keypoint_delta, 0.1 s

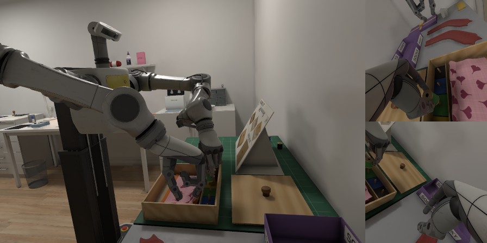R -10 257 449, 0 100 0, 99 0 15, 10, tips 16 32 134, 17 69 135, 7 47 80, -11 43 71. L 67 336 715, 0 100 0, -26 0 97, 11, tips 16 -32 134, 17 -69 135, 7 -48 68, -12 -46 60. Base. Camera 430, -2 21 98, 100 8 0

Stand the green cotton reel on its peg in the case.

R500500500496501499505501500t500500500i500500500m500499500r500500500 L501505500503500489497500510t501487497i502513496m500500500 B500500500
